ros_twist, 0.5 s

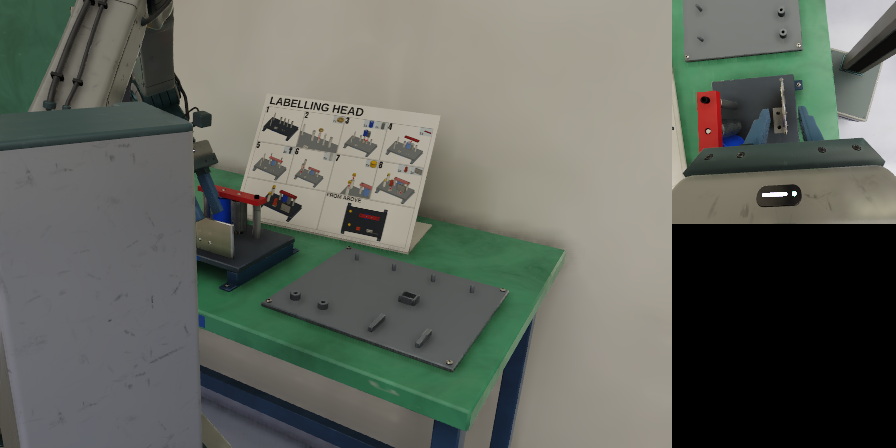R 381 -364 112, -47 -18 -86, -36 93 0, 40. Base. Camera -563 118 497, 72 -60 -36, -62 -78 5

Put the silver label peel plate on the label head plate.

twist: {linear: {x: -0.059, y: 0.061, z: 0.176}, angular: {x: 0.00, y: 0.00, z: 0.00}}
gripper: {position: 0.040}
cmd_vel: {linear: {x: 0.000, y: 0.000}, angular: {z: 0.000}}
